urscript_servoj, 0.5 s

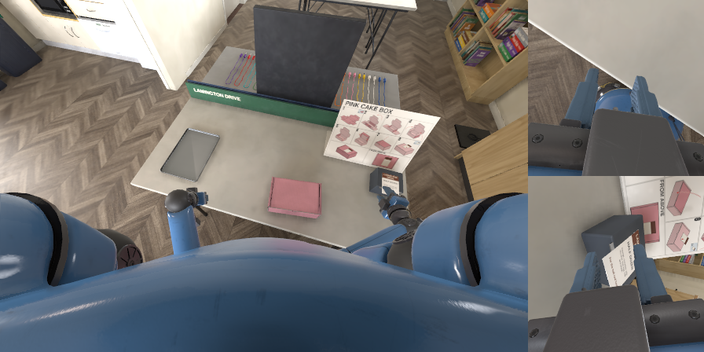R joints 66 -11 110 45 -65 -146, 373 -522 124, 79 -21 -57, 54 -18 82, 40. L joints 15 -24 131 3 -85 -7, 356 280 105, 37 5 -93, 13 -99 0, 40. Torso joints 697. Base. Head 0 63. Camera 93 1 842, 45 0 -89, 0 -100 0
servoj([1.1527, -0.1955, 1.9266, 0.7828, -1.1428, -2.5484]) # right
rq_move(147) # right
servoj([0.2669, -0.4183, 2.2871, 0.0494, -1.4901, -0.1302]) # left
rq_move(147) # left
set_torso([0.697])
set_base([0.000, 0.000, 0.0000])
set_head([0.0003, 1.0998])

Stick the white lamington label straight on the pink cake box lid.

servoj([1.2746, -0.1258, 1.8324, 0.8140, -1.1732, -2.6467]) # right
servoj([0.2722, -0.4182, 2.2859, 0.0522, -1.4893, -0.1349]) # left
set_base([0.000, 0.000, 0.0001])
